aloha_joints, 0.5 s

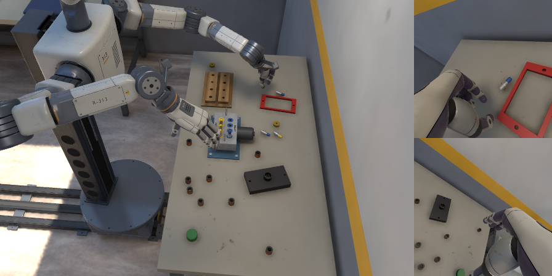R joints -8 122 26 116 102 -60 42, 488 -320 372, 0 0 -100, 100 0 0, 96, tips 15 -12 123, 21 106 124, 4 106 125, -13 107 122, -28 104 102. L joints 66 34 -69 76 36 -90 95, 682 272 64, 3 -11 -99, -56 -83 8, 12, tips 15 -28 124, 16 -66 125, 6 -44 74, -10 -40 66, -21 -39 59. Torso joints 721. Base. Camera 628 -946 1144, -11 63 -77, 99 17 0
[1.158, 0.586, -1.203, 1.318, 0.635, -1.569, 1.662, 0.12, 0.015, -0.028, 0.124, 0.016, -0.066, 0.125, 0.006, -0.044, 0.074, -0.010, -0.040, 0.066, -0.021, -0.039, 0.059, -0.136, 2.134, 0.459, 2.021, 1.783, -1.054, 0.731, 1.00, 0.015, -0.012, 0.123, 0.021, 0.106, 0.124, 0.004, 0.106, 0.125, -0.013, 0.107, 0.122, -0.028, 0.104, 0.102, 0.721, 0.000, 0.000, 0.000]

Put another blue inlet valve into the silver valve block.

[1.152, 0.580, -1.191, 1.132, 0.577, -1.693, 1.793, 0.12, 0.015, -0.028, 0.124, 0.016, -0.066, 0.125, 0.006, -0.043, 0.074, -0.010, -0.040, 0.066, -0.021, -0.040, 0.059, -0.135, 2.134, 0.459, 2.021, 1.783, -1.054, 0.731, 1.00, 0.015, -0.012, 0.123, 0.021, 0.106, 0.124, 0.004, 0.106, 0.125, -0.013, 0.107, 0.122, -0.028, 0.104, 0.102, 0.721, 0.000, 0.000, 0.000]
